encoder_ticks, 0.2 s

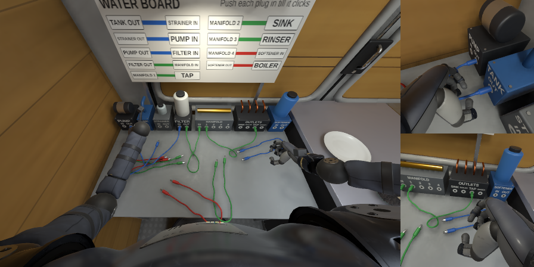R joints 20 101 -72 133 -18 -26 143, 360 -340 163, 18 46 -87, 93 -36 0, 14, tips 17 26 106, 17 67 107, 6 44 74, -10 40 66, -21 39 60. L joints 22 16 -22 82 -14 -79 115, 624 284 61, 48 -17 -86, -12 -98 13, 11, tips 18 -28 107, 18 -66 108, 6 -43 74, -10 -40 66, -21 -39 60. Torso joints 801. Base. Head -6 54. Camera 124 -7 703, 58 -6 -81, -10 -100 0
2277,3196,1234,3559,1845,1758,3680,14,17,26,106,17,67,107,6,44,74,-10,40,66,-21,39,60,2301,2229,1795,2983,1890,1144,3356,11,18,-28,107,18,-66,108,6,-43,74,-10,-40,66,-21,-39,60,801,0,0,2048,1983,2666

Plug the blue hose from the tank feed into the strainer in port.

2276,3195,1237,3559,1850,1757,3676,14,17,26,106,17,66,107,6,44,74,-10,40,67,-21,38,60,2233,2237,1771,3113,1849,1081,3348,14,18,-26,107,18,-67,108,6,-44,74,-10,-41,66,-21,-39,60,801,0,0,2048,1983,2666
